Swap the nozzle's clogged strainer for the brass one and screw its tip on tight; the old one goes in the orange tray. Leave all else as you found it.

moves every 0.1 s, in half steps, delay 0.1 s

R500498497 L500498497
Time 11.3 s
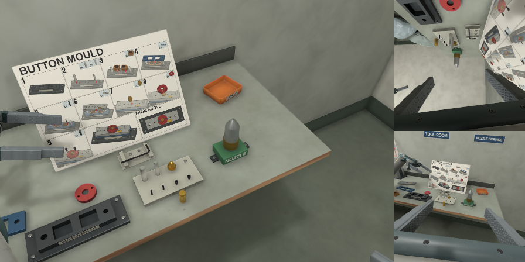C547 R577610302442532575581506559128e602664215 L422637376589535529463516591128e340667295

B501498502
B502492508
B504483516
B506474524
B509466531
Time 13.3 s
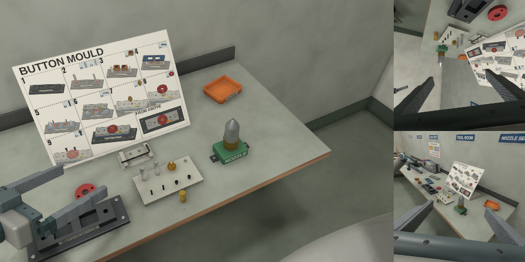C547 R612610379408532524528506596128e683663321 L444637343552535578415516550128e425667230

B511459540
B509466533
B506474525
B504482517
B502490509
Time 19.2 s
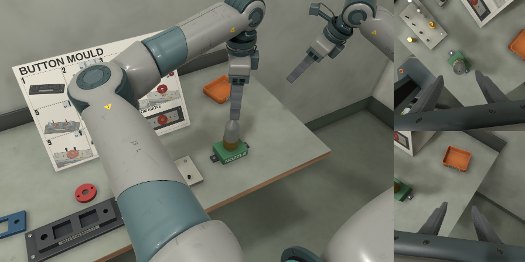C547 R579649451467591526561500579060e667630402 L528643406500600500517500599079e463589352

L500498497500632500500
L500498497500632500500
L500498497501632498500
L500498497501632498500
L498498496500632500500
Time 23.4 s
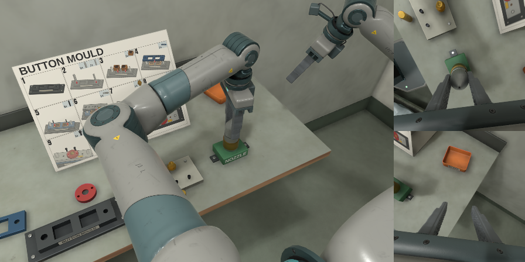C547 R579649451467591526561500579060e667630401 L528667406500600500456500590041e465612351

L500498497500346500500
L500498497500346500500
L500498497500346500500
L500498497500346500500
L501498496500346500500e517536497
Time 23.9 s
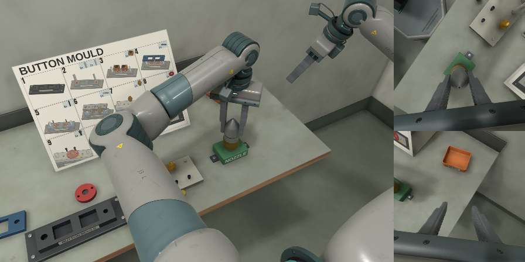C547 R579649451467591526561500579060e667631402 L528667406500600500401500517041e466617350

L501498496500346500500
L501498496500346500500
L501498496500348500500
L501498496500348500500
L501498496500346500500
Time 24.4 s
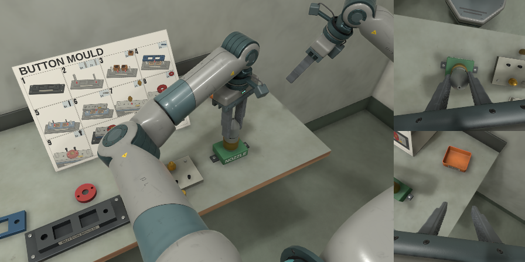C547 R579649451467591526561500579060e667630402 L528667406500600500436500423041e469623350

L501498496500346500500e527544497
L501498496500354500500
L500498497500392500500
hold
hold
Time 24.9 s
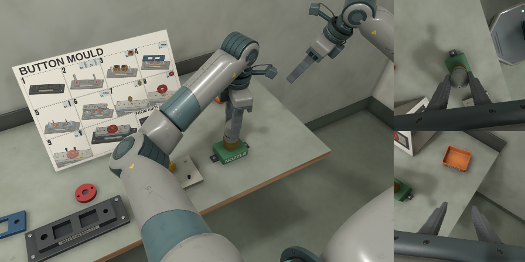C547 R579649451467591526561500579060e667631402 L528667406500600500533500406041e474632349

hold
hold
hold
L500500497500500500510
hold
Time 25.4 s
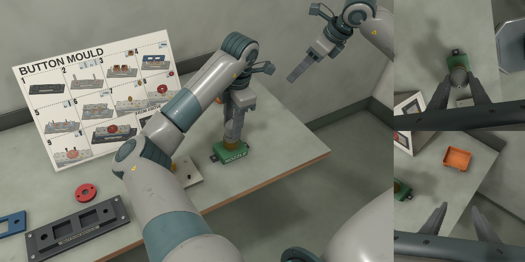C547 R579649451467591526561500579060e667631402 L528667406500600500539500408041e474632349

hold
L500498497
L500496497502506501500
L501496498502546501500e469448505
L501496498500590500500e444396510
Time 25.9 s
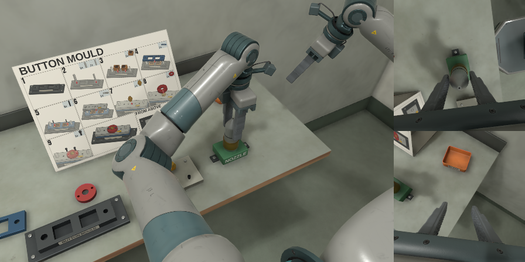C547 R579649451467591526561500579060e667631402 L528667406500600500538500407051e474632349

L500496497500624500500e433356512
L496498495498640499500e447366509
L495498497500646497500
L495498497500648497500
L497498498500648497500
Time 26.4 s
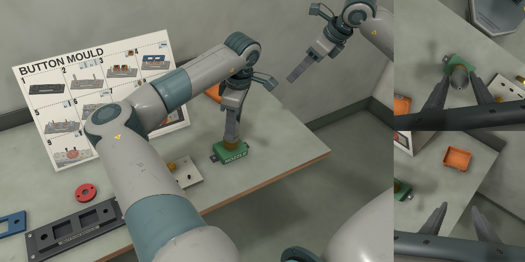C547 R579649451467591526561500579060e667630402 L528667406500600500447500415051e464609351

L498498496500650500500
L500498497500650500500
L500498497500650500500
L500498497500650500500
L500498497501650498500
